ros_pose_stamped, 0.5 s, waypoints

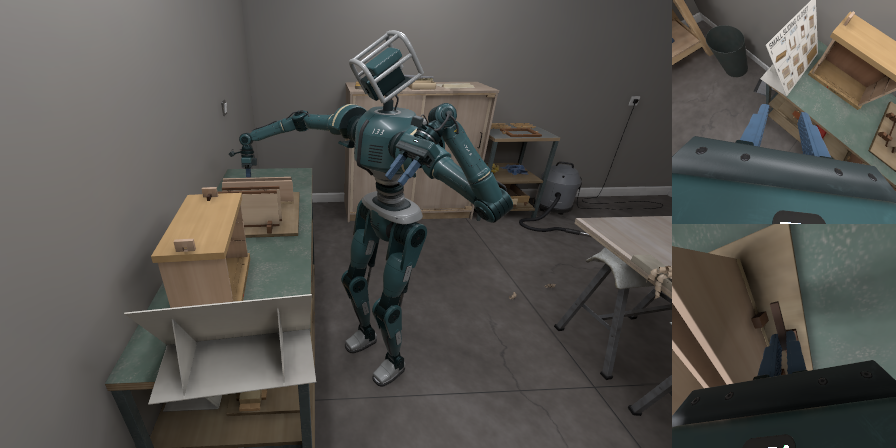R 378 -657 103, 12 17 -98, -48 -85 -21, 9. L 327 395 463, 72 0 -70, -1 -100 -1, 42. Base. Camera 976 1085 840, -48 -73 -49, -84 55 0
right_pose: {position: {x: 0.3784, y: -0.6567, z: 0.1034}, orientation: {x: -0.962, y: 0.254, z: -0.037, w: 0.097}}
right_gripper: {position: 0.0090}
left_pose: {position: {x: 0.3270, y: 0.3952, z: 0.4632}, orientation: {x: -0.922, y: 0.007, z: -0.388, w: 0.002}}
left_gripper: {position: 0.0420}
base: {forward: 0.0000, left: 0.0000, turn_left: 0.000}

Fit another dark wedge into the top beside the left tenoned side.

right_pose: {position: {x: 0.2431, y: -0.5776, z: 0.2226}, orientation: {x: -0.962, y: 0.254, z: -0.037, w: 0.097}}
right_gripper: {position: 0.0000}
left_pose: {position: {x: 0.3272, y: 0.3952, z: 0.4631}, orientation: {x: -0.922, y: 0.007, z: -0.388, w: 0.002}}
base: {forward: 0.0001, left: 0.0001, turn_left: 0.000}
